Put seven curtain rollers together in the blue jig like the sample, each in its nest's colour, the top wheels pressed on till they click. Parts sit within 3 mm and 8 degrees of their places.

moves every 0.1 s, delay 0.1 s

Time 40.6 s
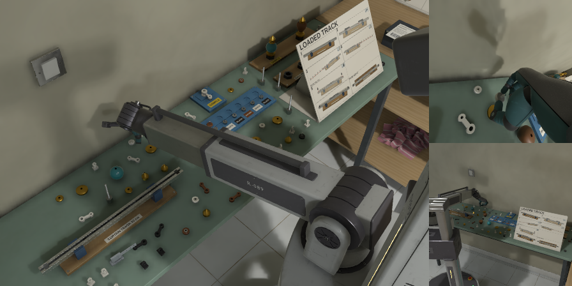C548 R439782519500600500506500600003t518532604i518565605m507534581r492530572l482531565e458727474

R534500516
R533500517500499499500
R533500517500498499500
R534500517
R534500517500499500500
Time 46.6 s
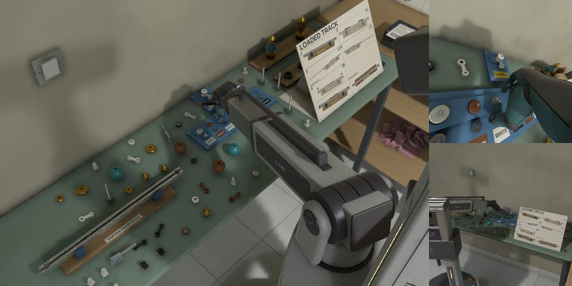C548 R504792551500600500497500600009t518528604i518570605m507534581r492530573l482531565e517735502

R496480490500501500500t499498500
R492478480i499501500m500501503r499501503
R487482468500502500500m500501502r499501501l500501502
R485488459500504500500t500498500i500502500m500501501
R483493455500504500500t500499500i500501500
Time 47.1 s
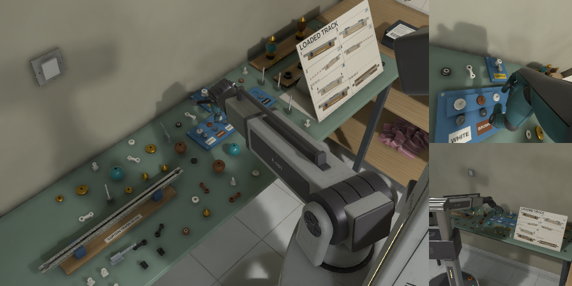C548 R500781540500600500499500600012t517526604i517569605m506536586r491532578l482532570e515726493

R483496453500503500500t500498500i500501500
R483500453499503499500t500499500
R483502454499504499500
R483505456500504500500
R484509458500503500500
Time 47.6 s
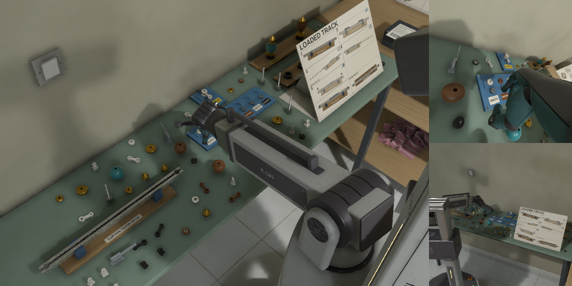C548 R491780514501600501507499600014t517524604i517571605m506536587r491532578l481532570e507724469

R487515465499502500500
R490518475499502500500
R494519486
R497516496
R499509500
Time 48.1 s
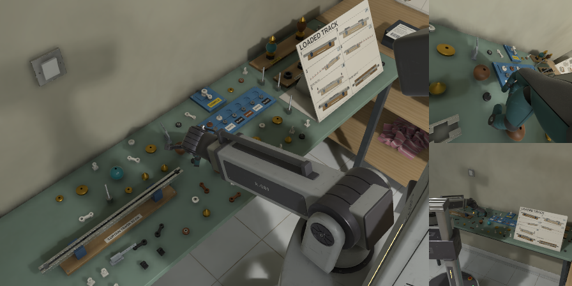C548 R486789500501600501511499599014t517524604i517571605m506536587r491532578l481532570e502730454

hold
hold
hold
R495504504
R491508506
R491514507
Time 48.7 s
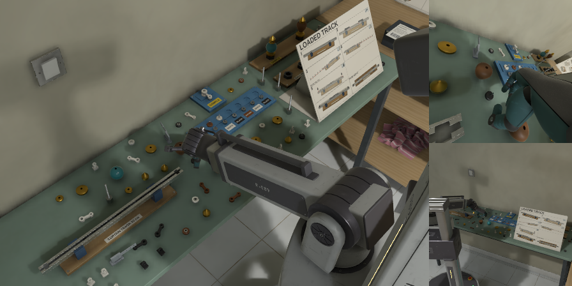C548 R485791500500600500510500599014t517524604i517571605m506536587r491532578l481532570e501732455

R493518505
R496518503500500501500
R498514501
R500507500
R500503500t500501500i500499501
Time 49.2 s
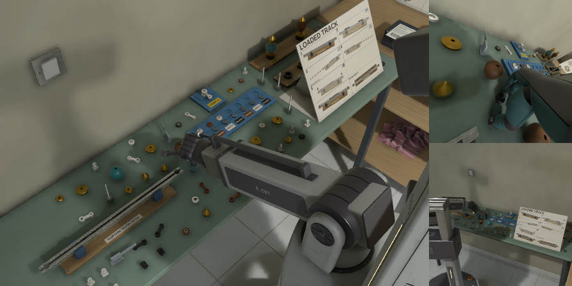C548 R482799503500600500510500599014t517524604i517570604m506536587r491532578l481532570e498739458

Rt500505500i500496501
hold
Rt500504500
Ri500496500
Rt500502500
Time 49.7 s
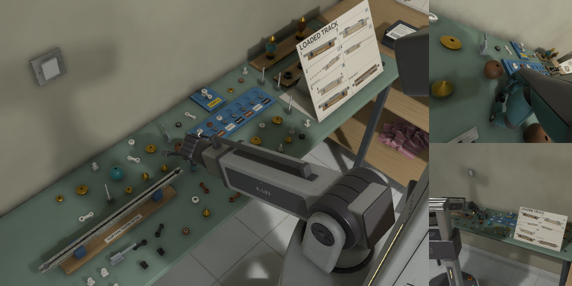C548 R482799503499600501510499599008t517529604i518568604m506536587r491532578l481532570e498739458

Rt500502500i500496500
Rt500502500i500497501
Rt500503500i500497501
Rt500500499i500499500m500500499l501500499
Rm500498496r501499496l501499497
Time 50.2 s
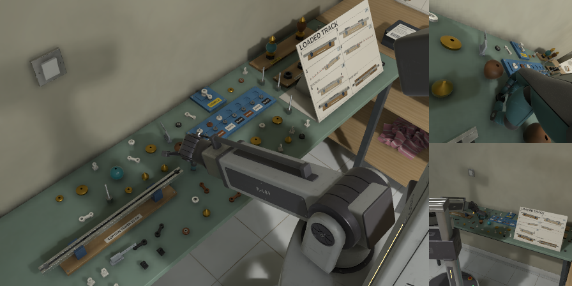C548 R482799503499600501511500599004t517532604i518565604m506536587r491532578l481532570e498739458

Rt500501499i500498500m500498496l502499496
Rm500498496r500499496
Rt501502500m500499496r500499496l501500497
Rr500499496
Rm500499497r500499496
R499499500
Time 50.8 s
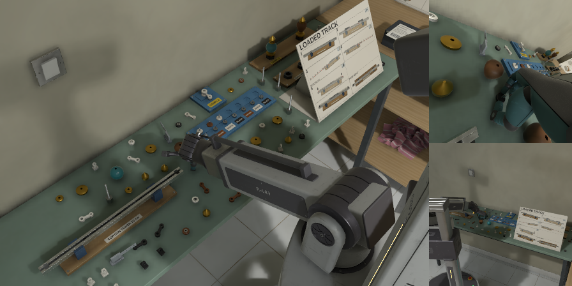C548 R482799503499600500511500599003t518531604i518565604m506534581r492530573l482531565e498739458

R499496500m500500499r500500499
R499493500
R499492500i500498499m500501501l501500501
R500492500
R500491502
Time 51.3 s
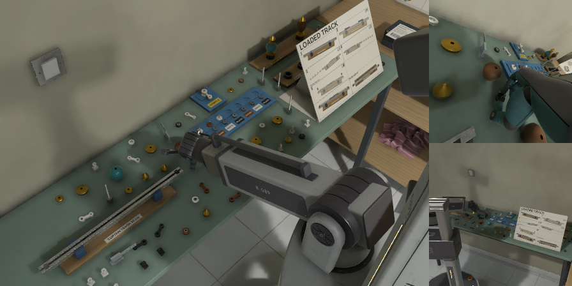C548 R482796502500600500510500599003t518531604i518565605m506534579r492530572l482531564e498737458

R502487507m500500501r499500500l500500501
R506484513500499500500t499501499
R511485521m500500501
R514488528500498500500l501501501
R516492532500497500500
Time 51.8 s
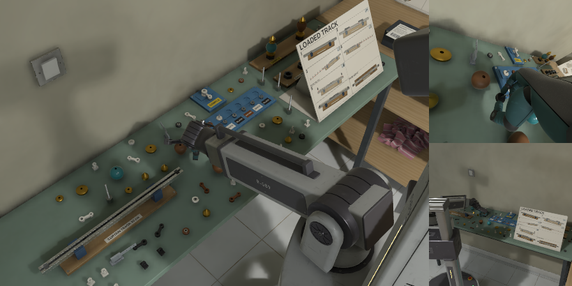C548 R485789508500600500510500600003t517531604i518565605m506534580r491530572l482531565e501731462

R517494533500498500500
R517496533500498499500
R517498533500497499500
R517499533
R517499534501498500500
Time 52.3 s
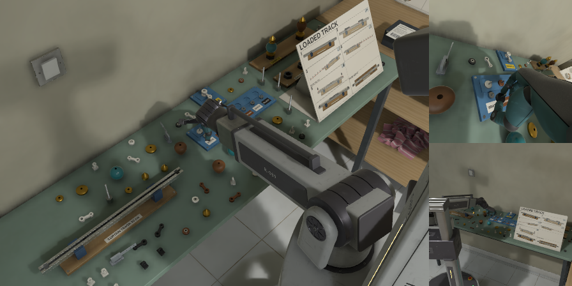C548 R495786526500600499504501600003t517531604i518565605m506534580r491530573l482531565e509729478

R517500533501497500500
R517500532500498500500
R516500533500498500500
R517501533500498500500
R517502531501498500500
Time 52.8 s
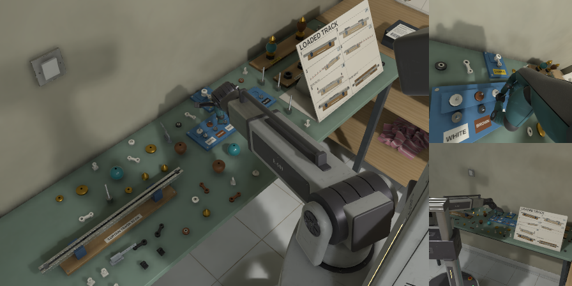C548 R505785545500600499500501600003t517531604i518565605m506534580r491530573l482531565e518729495

R515502529501498500500
R511505522
R506507514500499500500
R502505506
hold
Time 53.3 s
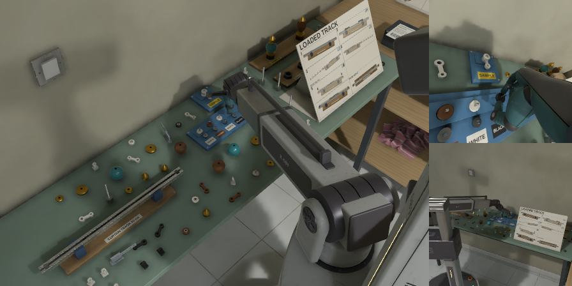C548 R512788558500600499497501600003t517531604i518565605m506534580r491530573l482531565e524731508

hold
R499500500
hold
R499502498501500499500
R499505496
R499508497
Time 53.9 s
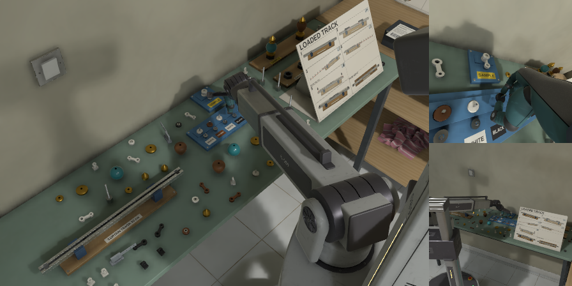C548 R512788558500600500497500600003t517531604i518565605m506534580r491530573l482531565e524732508

R499511499
R499511500
R499509500
R499507500
R499505500
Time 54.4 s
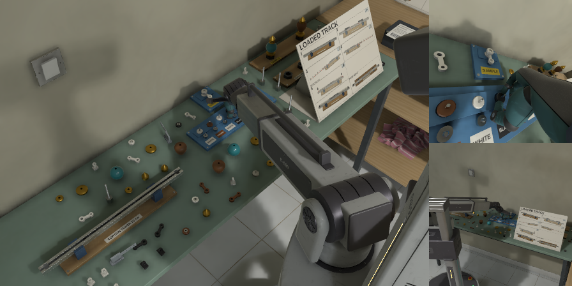C548 R512793558501600500497500600003t517531604i518565605m506534580r491530573l482531565e524737507

hold
hold
Rt500501500
Rt500501500i500499500r501500500
Rt500499500i500501500r500500501l500500501
Rr499500500l499500500
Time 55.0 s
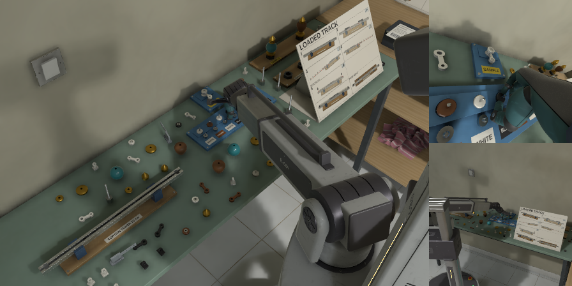C548 R512795558500600501497499600003t517531604i518564604m506534580r492530573l482532565e524738507

Rt500498500i500501500r499500500l500500499
Ri500502501r500500499l501500500
Rt500497500i499504501l501500500
hold
Ri499504501
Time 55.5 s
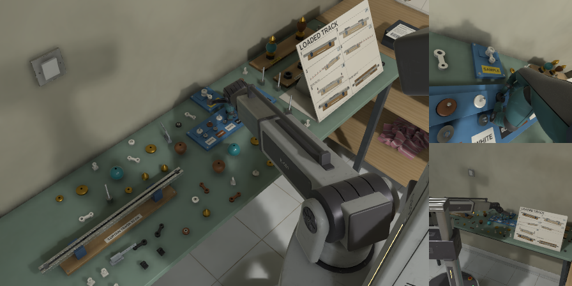C548 R512795558500600501497499600006t517529604i518565603m506534581r491530573l482531565e524738507

Ri499504501
R499501501
R499500503
R499499506i499503502
R499499507
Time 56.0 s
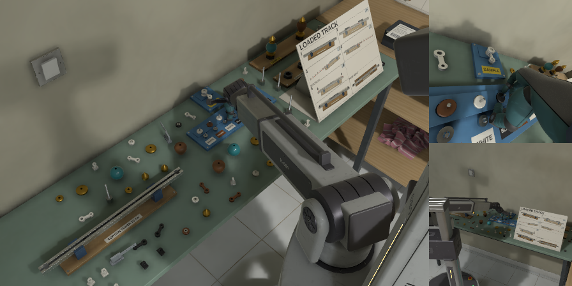C548 R512795558500600501497499600009t517527604i518569604m506534581r491530573l482531565e524738507

R499500506i500500501r500500501l500500501
R499498504i500498500m500500502l500500502
R500496502m500501502r500500501
R500494500i500498499
R499492498
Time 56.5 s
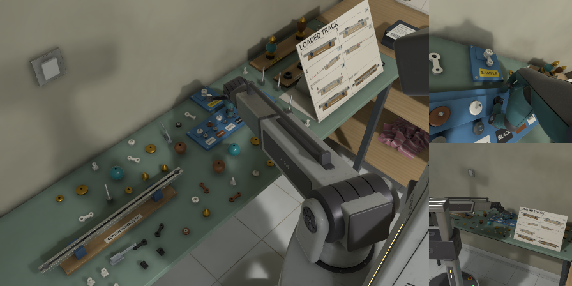C548 R512793560500600500497500600011t517526604i517569605m507534582r491530574l482531566e524737510

R499488498m500500501r500500501l500501502
R500483497500501500500m500501502r500501502
R501475491500506500500i500500501m500501503r500501502l500501502
R503471483500513500500t500499500i500501501m500501503r500501502l501501502
R506473472500521500500
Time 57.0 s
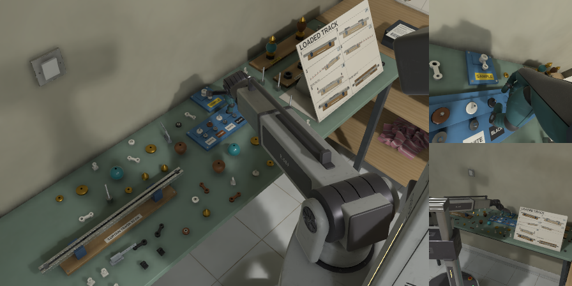C548 R513785558500600500501500600010t517527604i517568605m507535584r491531576l481532568e524729507

R508480463500528499500i500501500r500500501
R509486459500531499500t500499500l500500501
R509491457500532499500t500499500i500501500
R509495458500531499500l500500501
R508498459500531499500t500499500l500500501
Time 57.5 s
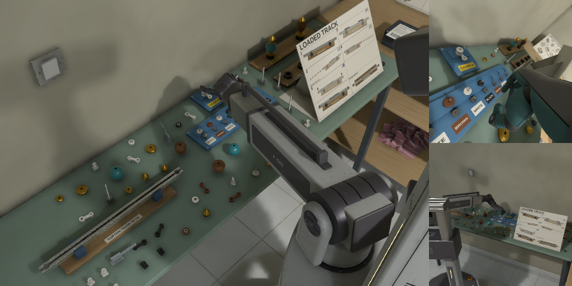C548 R517775541500600501544500590012t517526604i518570605m507536586r491531578l482532569e517720490

R509500458500531499500m500500501
R509501458499531499500t500499500i500501500l500500501
R509501459499531500500
R509502458499532500500
R509505458499532499500
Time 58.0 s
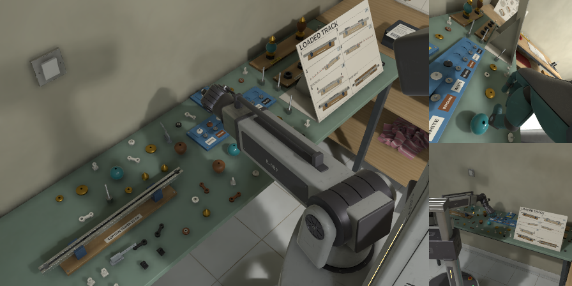C548 R523774515500600502589499545014t517525604i518571605m507536587r491531578l482532570e512719478

R509507458499531499500
R509512458499531500500
R508517460499530500500
R507523469498524500500
R505527478498517500500
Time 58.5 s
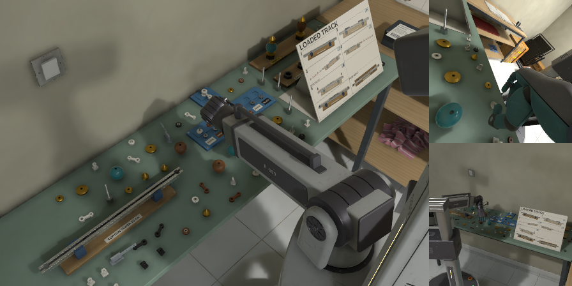C548 R528779493500600502599500489014t517525604i518571605m507536587r491531578l482532570e512723471

R502526488499509500500
R500520496499503500500
R499510500499501500500
R499503500
hold
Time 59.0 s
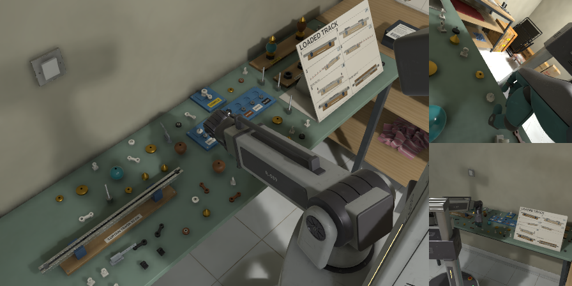C548 R529790486500600501596500472014t517525604i518571605m507536587r491531578l482532570e514732470

hold
R502503503
R505508506
R505514506499499500500
R503517504
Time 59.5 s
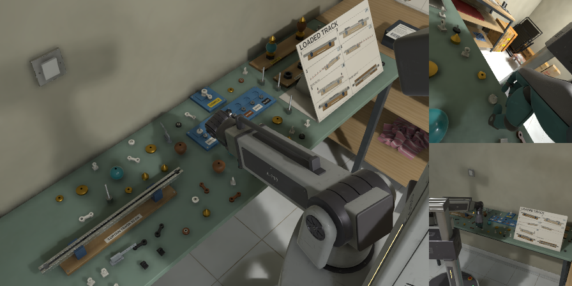C548 R531793488500600500596500472014t517525604i518571605m507536587r491531578l482532570e514734471

R501517502
R500512501
R499506500
R499502500
Ri499500500
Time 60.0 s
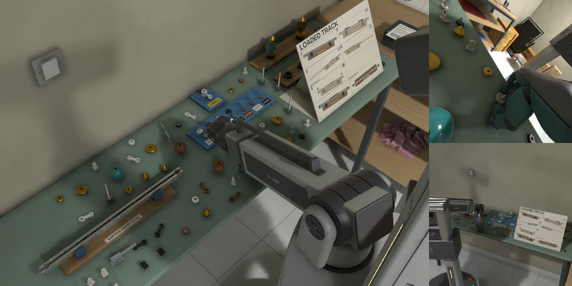C548 R532799488501600500596499473014t517525604i518571605m507536587r491531578l482532570e515740473

Rt501503500i500497500
Rt500505500i500496500
hold
Rt500503500i500496500
Rt500502500i500496500
hold
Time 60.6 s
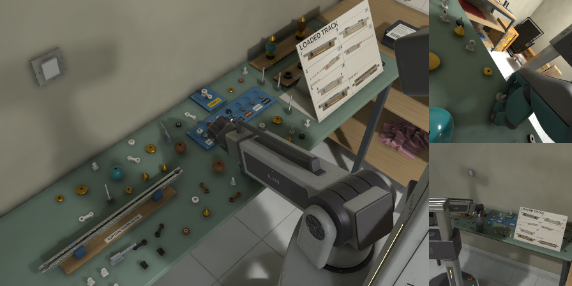C548 R532799488501600500596499473006t517530604i518566604m507536587r491531578l482532570e515740473

Rt500502500i500496500
Rt500498500i500500501
Rt500500499i500499500m500500497r500499497l501500499
Rm500499496r500499496l501499497
Rt500502499i500498499m500498496r500499496l501499496
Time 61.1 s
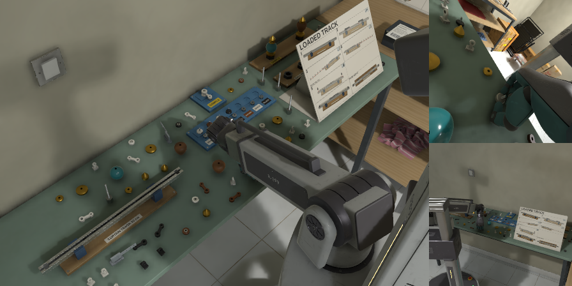C548 R532799488500600500596499473006t517530604i518564604m507536585r491531577l482532569e515740473

Rm500498496r500499496l501499497
Ri500498500m500499496r500499496l501500497
Rr500499496
Rt500501500m500500498
R499499500r500500498
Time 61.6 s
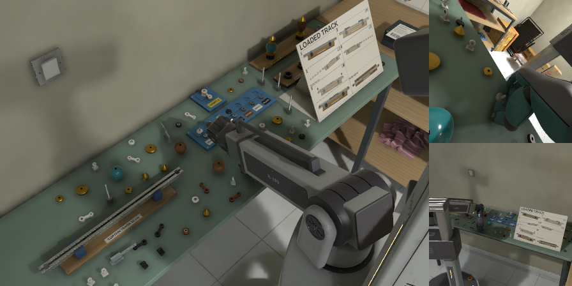C548 R532799488500600500596500473003t517531603i518564604m507534580r492530572l482531564e515740473

R499496500
R499493501
R499492501m500500501l501500501
R499492500r499500500
R499492500l501500502
